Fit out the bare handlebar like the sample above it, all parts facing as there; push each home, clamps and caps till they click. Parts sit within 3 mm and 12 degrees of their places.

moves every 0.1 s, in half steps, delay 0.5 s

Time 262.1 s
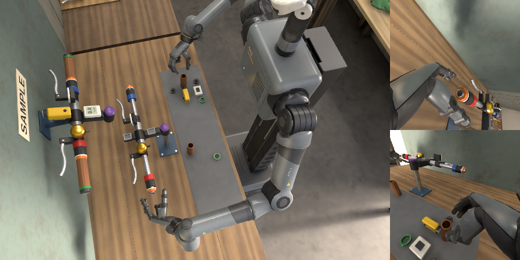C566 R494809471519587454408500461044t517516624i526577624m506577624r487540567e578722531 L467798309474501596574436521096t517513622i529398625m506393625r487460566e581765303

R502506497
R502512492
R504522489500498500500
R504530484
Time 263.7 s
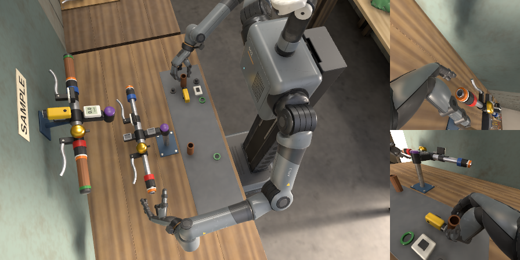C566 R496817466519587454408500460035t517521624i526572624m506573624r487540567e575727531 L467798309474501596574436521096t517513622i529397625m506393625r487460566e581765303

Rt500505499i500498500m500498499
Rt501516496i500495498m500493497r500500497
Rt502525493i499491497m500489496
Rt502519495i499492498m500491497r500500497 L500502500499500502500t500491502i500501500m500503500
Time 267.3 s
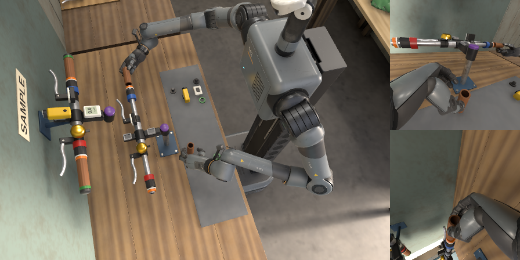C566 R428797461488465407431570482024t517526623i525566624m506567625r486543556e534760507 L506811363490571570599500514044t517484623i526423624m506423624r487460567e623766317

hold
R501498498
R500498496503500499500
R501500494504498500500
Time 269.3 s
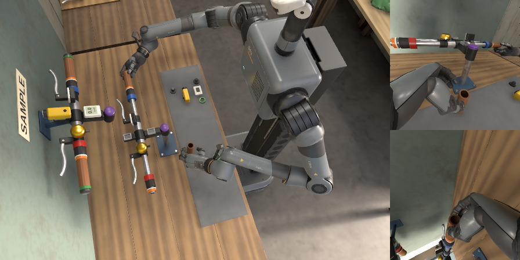C566 R429797456490469406431570485024t517527623i525566624m506567624r486543556e535760508 L506811363490571570599500513044t517484623i526423624m506423624r487460567e622766317

hold
R506496478
R512496459502498501500t504537484i498481493m500480491r500500501
R519496430t506549473i498474489m500474487 L501500498
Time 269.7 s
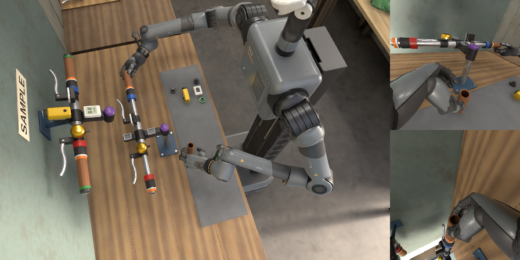C566 R429797456490469406431570485024t517527623i525566624m506567624r486543556e535760507 L506811363490571570599500514044t517484623i526423624m506423624r487460567e623766317

R521494415t506550472i498473489m500474487
R527498405500496500500t507551471
R526496406r500500499
R522496413 L501502489
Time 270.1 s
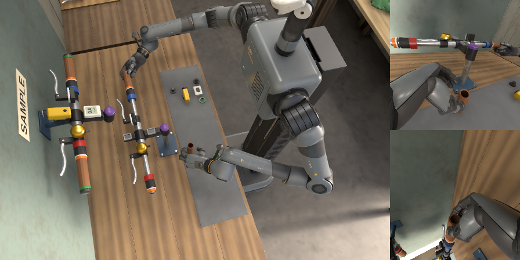C566 R429797455489469405431570485023t518527623i525567624m506567624r486543556e535760508 L506811364490571570599500513044t517484623i526423624m506423624r487460567e623766317

R515496437 L502502488
R509498468e497498501 L502500497
R506500485 L498498508
R506500490 L496498511
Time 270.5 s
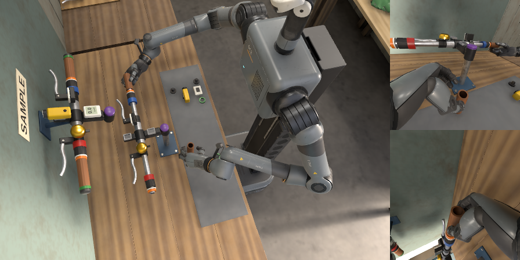C566 R432797443489470405430570486022t518527623i525566624m506566623r486543557e538761508 L506811365491571570599500513044t517484623i526423624m506423624r487460567e622766317

R507500483
R506500481
R506500485t511551470 L503500495
R504500493
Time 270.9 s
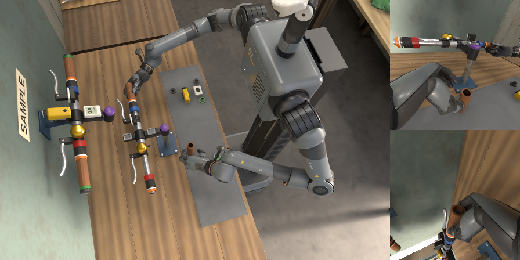C566 R435796430491470405430570484022t515527623i525565624m506566624r486543556e537762506 L506811362490570570599500514044t517484623i526423624m506423624r487460567e623766317

R502500501
R498500512 L502500501
R496500523
R495500525
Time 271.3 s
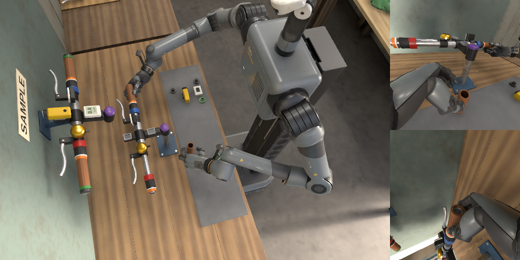C566 R436796427491470405430570485022t515527623i525565624m506566624r486543556e537762506 L506811363490571570599500514044t517484623i526423624m506423624r487460567e622766317

R494500522
hold
hold
R501498503t509547474i498476490m500476488
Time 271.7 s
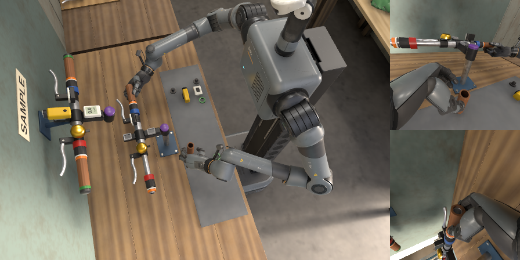C566 R436796428491470405430570485022t516527623i525566624m506566624r486543556e537762506 L506811363490571570599500514044t517484623i526423624m506423624r487460567e622766317

Rt510550470i498473489m500474487
R500498500
R503498495 L502498501
R503498490
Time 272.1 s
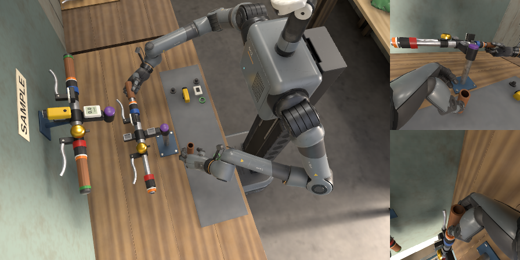C566 R435796432491470405430570485022t516527623i525566624m506566624r486543556e538762507 L506811363490571570599500514044t517484623i526423624m506423624r487460567e622766317

R504500484
R506500481
R505498482
R503500486 L501500498
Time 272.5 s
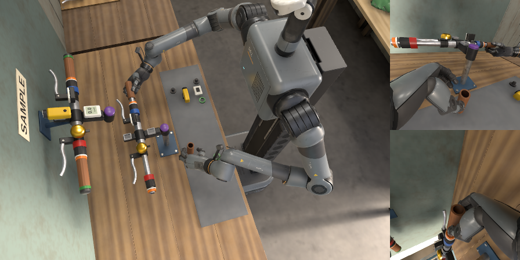C566 R435796432491470405430570485022t516527623i525566624m506566624r486543556e538762507 L506811363490571570599500514044t517484623i526423624m506423624r487460567e622766317

R503500486
R505500487
hold
R502500497
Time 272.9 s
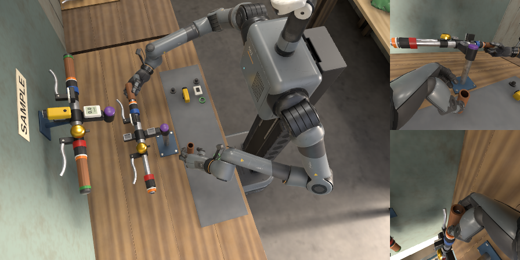C566 R436796429491470405430570485022t517527623i525566624m506566624r486543556e538762506 L506811363490571570599500514044t517484623i526423624m506423624r487460567e622766317

hold
hold
hold
hold
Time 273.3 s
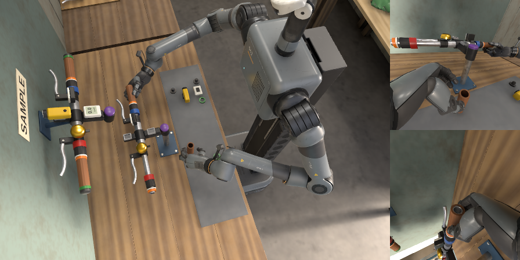C566 R436796427491470405430570485022t517527623i525566624m506566624r486543556e538763506 L506811363490571570599500514044t517484623i526423624m506423624r487460567e623766317

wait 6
R502500497
R501500494
R503500490
R504500489t510551470i498473488
R504500489
R505498487
R503498486
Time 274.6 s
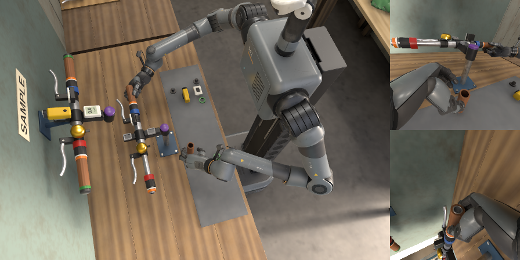C566 R436796426491470405430570485022t517527623i525566624m506566624r486543556e538763506 L506811363490571570599500514044t517484623i526423624m506423624r487460567e623766317

R505498482
R506498478
R508498474
R510498471
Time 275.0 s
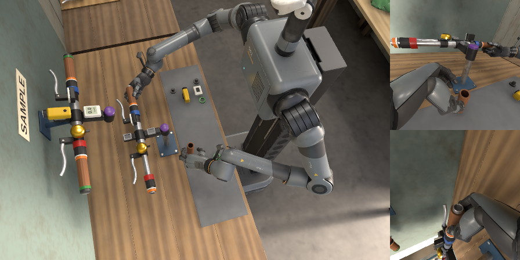C566 R437797425491470405430570485022t518527623i525566624m506566624r486543556e537763506 L506811363490571570599500514044t517484623i526423624m506423624r487460567e623766317

R509498468
R509498464t506551470 L502500492
R510496462
hold
